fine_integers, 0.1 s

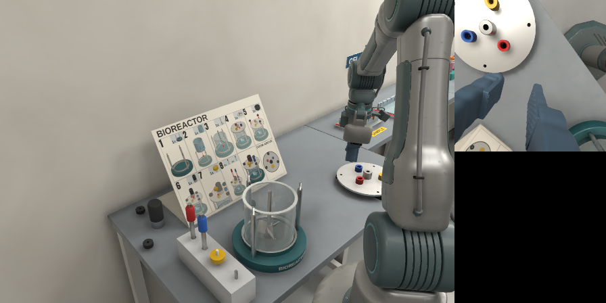R 345 -359 156, 0 1 -100, -51 86 1, 35. Base. Camera -100 491 698, 67 -56 -49, -66 -75 -4
34525,-35879,15582,-8392,30263,168,3483,0,0,0

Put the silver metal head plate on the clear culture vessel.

34051,-40692,12852,-8557,30196,53,3483,17,21,0
